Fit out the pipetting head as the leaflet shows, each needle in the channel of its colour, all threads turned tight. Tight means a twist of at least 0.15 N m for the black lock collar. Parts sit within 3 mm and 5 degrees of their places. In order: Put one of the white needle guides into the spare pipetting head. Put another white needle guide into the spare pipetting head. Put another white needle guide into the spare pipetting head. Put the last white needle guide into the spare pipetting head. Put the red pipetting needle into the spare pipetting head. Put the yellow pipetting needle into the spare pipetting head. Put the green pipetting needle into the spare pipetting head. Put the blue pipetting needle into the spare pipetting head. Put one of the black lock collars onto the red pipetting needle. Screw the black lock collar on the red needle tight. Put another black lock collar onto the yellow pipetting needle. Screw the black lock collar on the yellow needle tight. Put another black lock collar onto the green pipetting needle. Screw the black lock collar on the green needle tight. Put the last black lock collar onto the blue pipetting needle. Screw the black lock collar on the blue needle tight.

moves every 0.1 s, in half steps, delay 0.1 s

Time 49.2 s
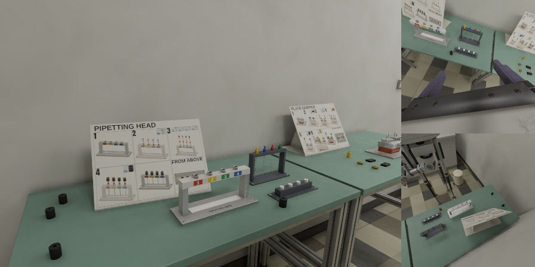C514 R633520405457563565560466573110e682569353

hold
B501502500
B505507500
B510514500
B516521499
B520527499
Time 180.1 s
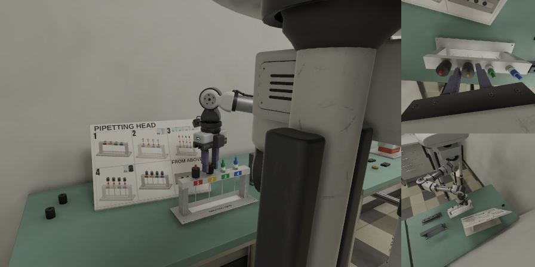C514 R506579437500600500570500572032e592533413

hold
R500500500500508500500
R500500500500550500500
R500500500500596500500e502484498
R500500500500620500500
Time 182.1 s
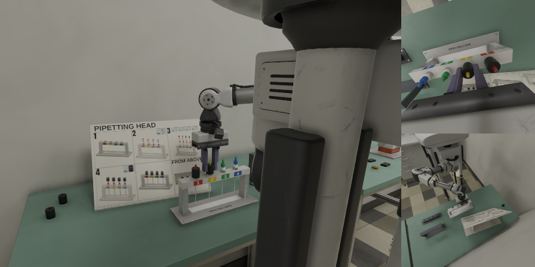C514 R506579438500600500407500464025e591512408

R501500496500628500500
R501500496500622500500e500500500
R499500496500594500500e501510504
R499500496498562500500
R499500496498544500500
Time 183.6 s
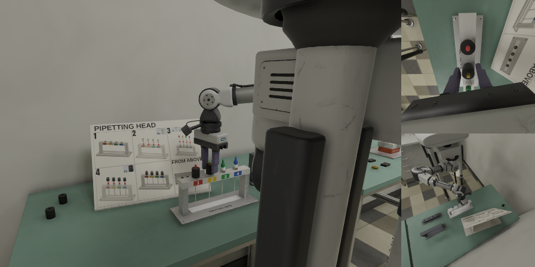C514 R506579437500600499428500569035e591511408

R502500500500374500500
R500500500500372500500e504532507
R500500500500372500500
R500500500500372500500e500530508
R500500500500374500500
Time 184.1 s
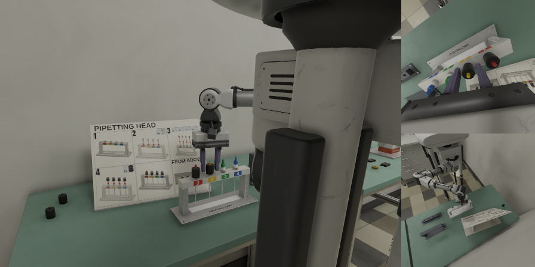C514 R506579437500600499403500476035e592520410

R500500500500374500500e499526506
R500502500500374500500
R500500500500372500500e499520504
R500500500500372500500
R500500500500372500500e497520505
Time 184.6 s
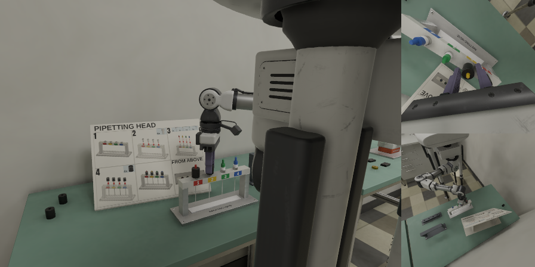C514 R506579437500600499490499401035e592527412

R500500500500374500500
R500500500500374500500e498516502
R500500500500374500500
R500500500500372500500e500516502
R500500500500372500500
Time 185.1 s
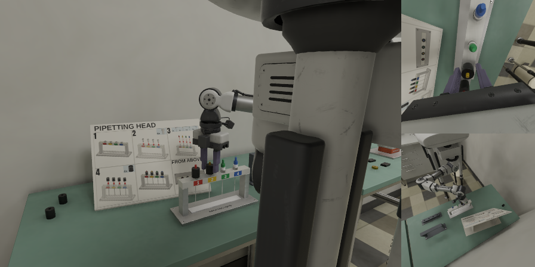C514 R506579437500600499585500447035e592532412

R500500500500372500500e502482498
R500500500500374500500e502482498
R502498500500374500500e503492497
R500502500500382500500
R500502500500422500500
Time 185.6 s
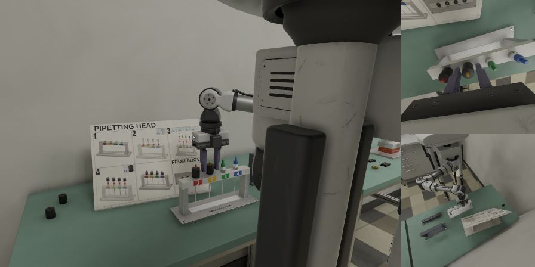C514 R506579437500600500585500553035e592532412

hold
hold
R500500500500500500500
hold
hold
R500500500500500500482
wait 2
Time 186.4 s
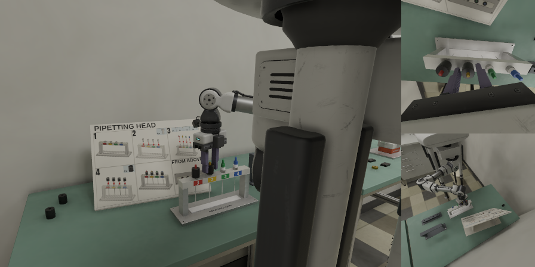C514 R506579437500600500570500572035e592534413

hold
R500500500500508500500
R500500500500550500500e503488497
R500500500500596500500
R500500500500622500500e503476495
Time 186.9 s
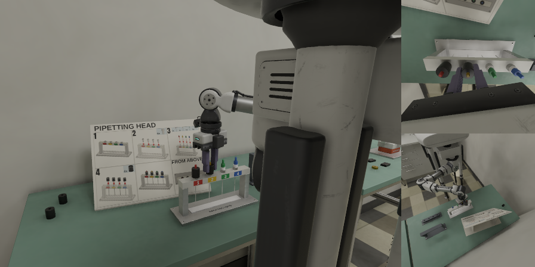C514 R506579437500600500578500562025e592533413

R500500500500626500500
R500500500500628500500e503474495
R500500500500628500500
R502500500500628500500e499476496
R502500500500626500500
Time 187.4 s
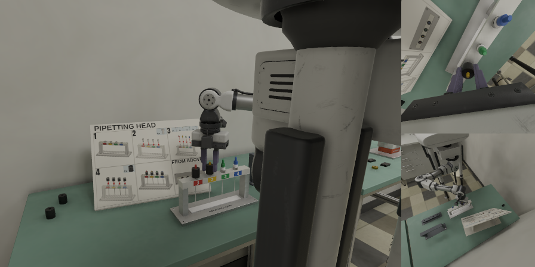C514 R506579437500600499591500459025e592528412

R502500500500626498500e503470493
R502500500500628498500
R502500500500628498500e499468494
R502500500500626498500
R502500500500626498500e498464492
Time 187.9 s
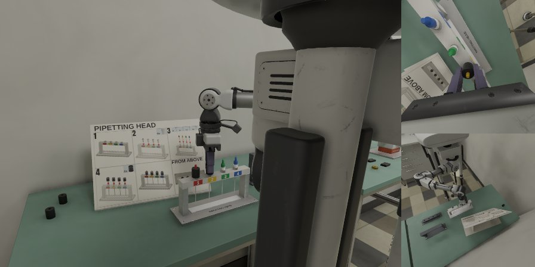C514 R506579437500600499503499400025e592521410

R502500498500628498500
R502500498500628498500e498462490
R502500498500628498500
R502500498500626498500e494462491
R502500498500626498500e495482497
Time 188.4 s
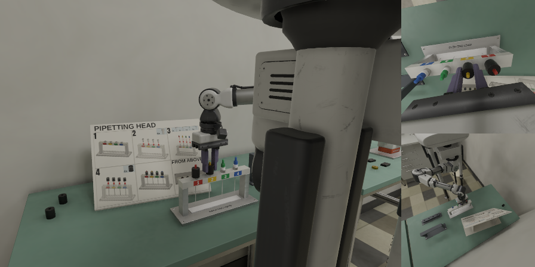C514 R506579438500600499411499454025e591513409

R502500498500626498500e500498500
R500500498500622500500
R499500496500594500500
R500500498500564500500e498506502
R500500498500546500500e501520506
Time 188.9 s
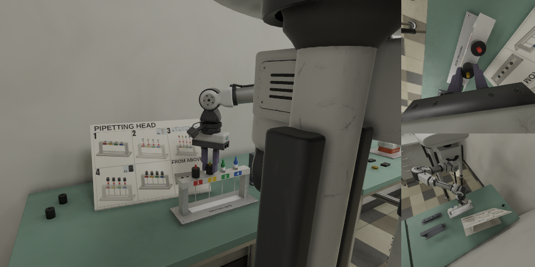C514 R506579438500600500415500553025e591510408

R500500498500542500500
R500500498500542500500
R500500498500538500510
R500500498500524500500
R500500498500510500500
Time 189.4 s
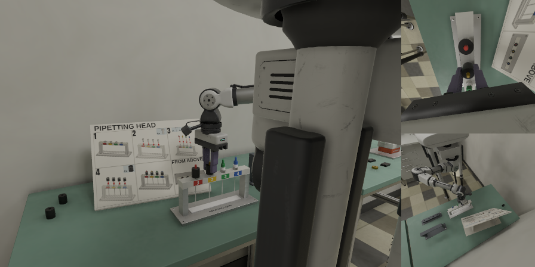C514 R506579438500600500441500581025e591511408

hold
hold
hold
R500500500500492500500
R500500500500450500500e499512504
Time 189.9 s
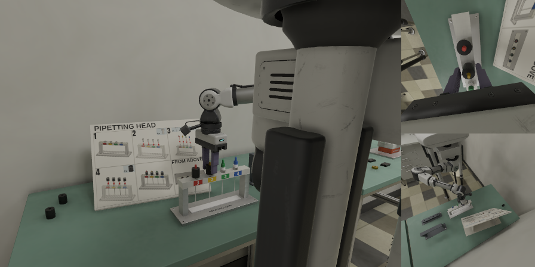C514 R506580437500600500445500583035e591511408

R500500500500404500500
R500500500500378500500e504530507
R500500500500374500500
R500500500500372500500e502532508
R500500500498378500500
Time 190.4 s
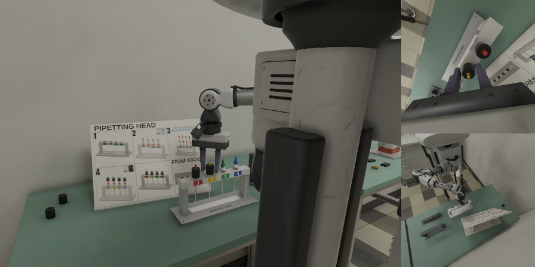C514 R506579437500600500402500521035e592517409

R500500500500406500500
R500500500500436500500e497512505
R500500500500454500500
R500500500500458500500
R500500500500460500500
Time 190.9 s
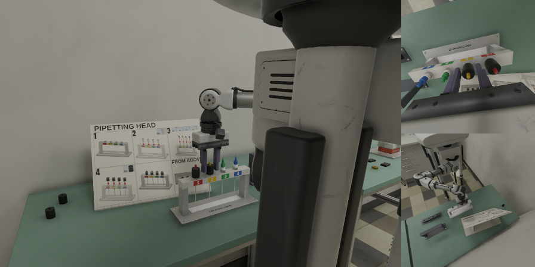C514 R506579437500600499415499448035e593522411

R500500500500454500500e498508502
R500500500500426500500
R500500500500394500500e499518504
R500500500500376500500
R500500500500374500500e497518505
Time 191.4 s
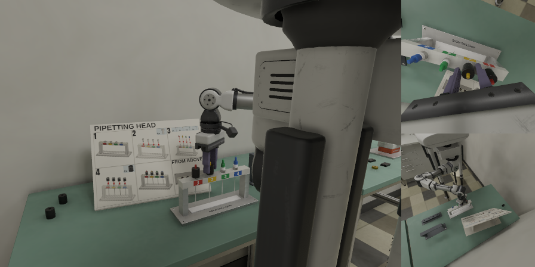C514 R506579437500600499448499415035e592526411

R500500500500374500500
R500500500500374500500e497522505
R500500500500372500500e497522505
R500500500500372500500
R500500500500372500500e498516502
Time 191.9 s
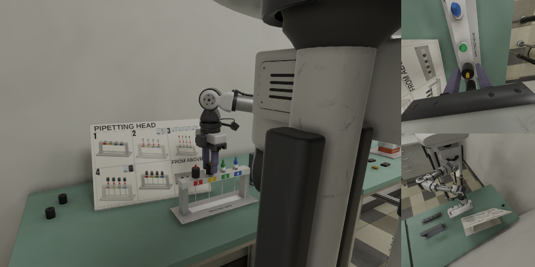C514 R506579437500600499563499422035e592532412

R500502500500374500500e502510500
R500500500500374500500e505480495
R500500500500374500500e502484498
R500500500500372500500e502500500
R500500500498380500500
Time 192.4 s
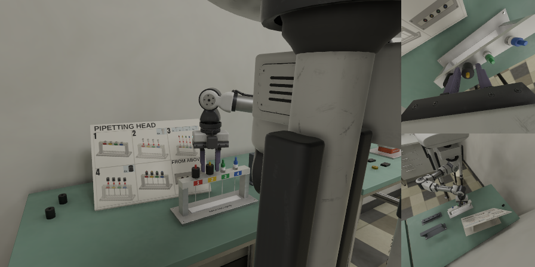C514 R506579437501600500597499522035e592532412

R500500502498422500500
Re502502500
R500500500
hold
R500500500500500500465
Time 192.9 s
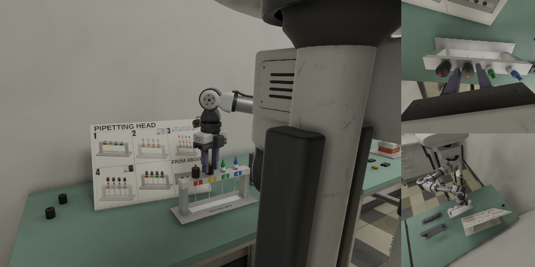C514 R506579437500600499570500571035e592534413

R500500500
hold
hold
hold
hold
R500500500500508500500
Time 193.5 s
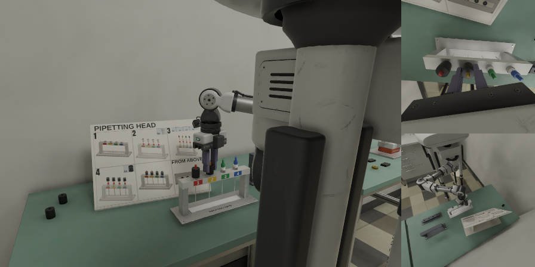C514 R506579437500600499570500572025e592534413

R500500500502550500500
R500500500502594500500e502486498
R500500500502620500500e505476495
R500500500500626500500
R502500500500626498500e503474495
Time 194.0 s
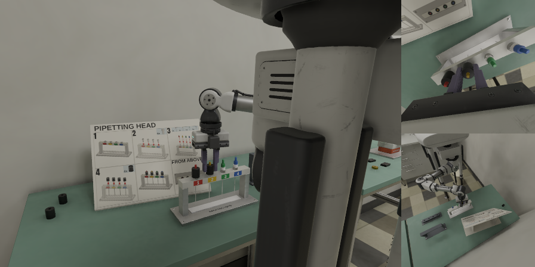C514 R506579437500600500599500514025e592531412

R502500500500626498500
R502500500500626498500e501472496
R502500500500626498500
R502500500500626498500e499472496
R502500500500626498500
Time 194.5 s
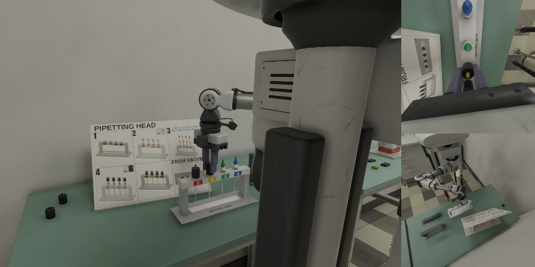C514 R506579437500600499557500418025e592526411

R502500500500626498500e499468494
R502500500500626498500
R502500500500626498500e497468495
R502500498500626498500
R502500498500626500500e498464490
